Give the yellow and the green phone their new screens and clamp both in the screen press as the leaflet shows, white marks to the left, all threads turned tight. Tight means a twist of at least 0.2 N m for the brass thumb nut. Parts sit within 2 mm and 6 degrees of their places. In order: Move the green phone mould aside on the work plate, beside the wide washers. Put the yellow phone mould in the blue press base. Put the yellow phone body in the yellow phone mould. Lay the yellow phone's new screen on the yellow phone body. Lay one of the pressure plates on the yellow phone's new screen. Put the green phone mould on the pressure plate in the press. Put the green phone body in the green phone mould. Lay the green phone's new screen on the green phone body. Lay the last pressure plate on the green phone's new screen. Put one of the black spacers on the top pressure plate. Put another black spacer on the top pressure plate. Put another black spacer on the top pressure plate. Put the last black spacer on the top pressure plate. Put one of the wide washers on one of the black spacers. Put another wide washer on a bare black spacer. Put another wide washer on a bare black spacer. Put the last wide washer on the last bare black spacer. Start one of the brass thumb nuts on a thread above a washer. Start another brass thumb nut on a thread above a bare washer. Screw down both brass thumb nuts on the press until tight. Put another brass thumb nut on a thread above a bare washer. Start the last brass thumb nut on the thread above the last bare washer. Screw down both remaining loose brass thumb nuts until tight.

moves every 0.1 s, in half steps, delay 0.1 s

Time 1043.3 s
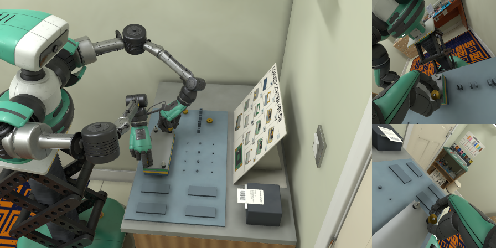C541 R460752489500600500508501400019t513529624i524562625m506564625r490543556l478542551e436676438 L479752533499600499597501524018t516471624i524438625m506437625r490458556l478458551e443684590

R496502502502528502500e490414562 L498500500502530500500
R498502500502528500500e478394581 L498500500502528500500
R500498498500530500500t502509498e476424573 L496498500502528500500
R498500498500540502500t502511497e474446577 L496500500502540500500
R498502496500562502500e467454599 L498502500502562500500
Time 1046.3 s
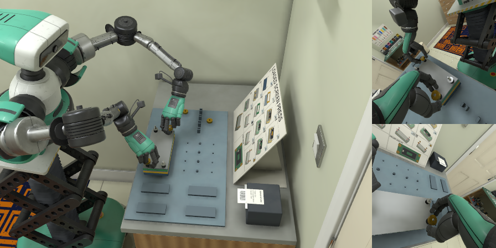C541 R460752488498600501587502450030t514524624i524569625m506569626r490541559l478541553e428658428 L479752532498600501533500594029t515475624i524431626m506430626r490459559l478460554e429683610

R494502500500408500500r500500503l500500502 L494500500498410498500t500501500r500501505l500500502e469476525
R496502498502416500500r500500502l501498503e466530421 L496500498500418498500r500500502
R496502498502424500500r500500502e468550419 L496500500500426498500r500500502l500500501
R496504498502428500500r500500502l501499503 L496504500500430500500l501500501e502490496
R496502498502432500500r500500502 L496502498500434500500
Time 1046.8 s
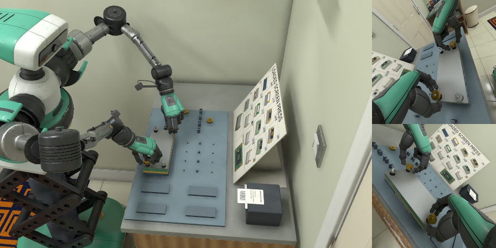C541 R460752488498600500596502529030t515524624i524569625m506569625r490541564l478539558e418660408 L479752533498600500455499589030t515476624i523431626m506430626r490460565l478460558e419677619

R496500500502438500500 L496500500500440500500
R494502500502444502500 L496502500500444498500l500501501
R494502500502444502500 L496500500502444498500
R494504502502448500500e509470530 L498500498500448500500
R500502502502456498500e512512506 L498502498500454500500
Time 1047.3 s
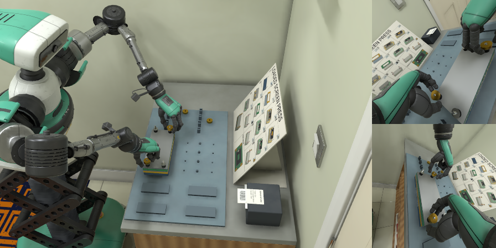C541 R459752488497600500565502576030t515524624i524569625m506569625r490541566l479539559e413655405 L479752533499600500415499552031t515476624i523431626m506430626r490460566l479461559e419677619

R500502502500460498500 L498502500500458500500
R496502500500460500500e511594458 L496502500502460500500
R494502498500460500500e509604458 L496500500502462500500e535494467
R494502498500456500500e509602470 L496502498502456500500
R496502500500434500500 L498502500500434500500
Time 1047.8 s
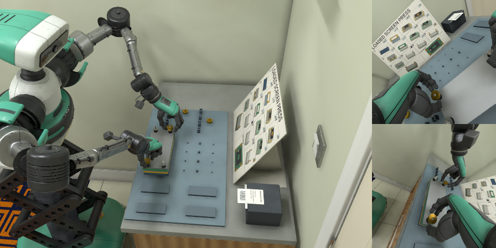C541 R460752488499600500532501595030t515524624i524569625m506569625r490541566l479539559e413666400 L479752533498600500401499515031t515476624i523431626m506430626r490460566l478461559e424676615

R496504498502410500500 L498502500500410500500e566494424
R498502500502396500500 L498502500502398500500
R500500502502392500500 L498502500502394500500e564510408
R498500502500392500500 L498502500502394500500
R496500502500400500500 L496502500502400502500e544522419
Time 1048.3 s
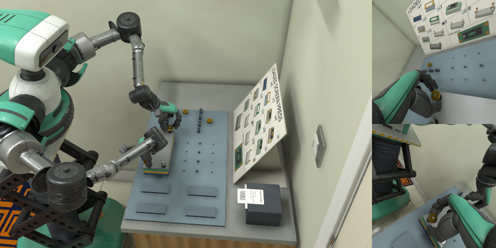C541 R460752488499600500455500589030t515524624i524569625m506569625r490541566l479539559e421683404 L479752533499600499420499440031t515476624i523431626m506430626r490460566l478461559e438675598

R496502502500436500500 L494502500502436502500
hold
L496500500500496500500
hold
hold
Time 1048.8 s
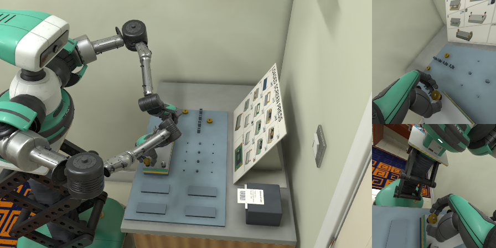C541 R460752488499600501419499559030t515524624i524569625m506569625r490541566l479539559e428686414 L479752533499600500456500410031t515476624i523431626m506430626r490460566l478461559e443678588

hold
hold
L498500500
L498502500
hold
L498502500
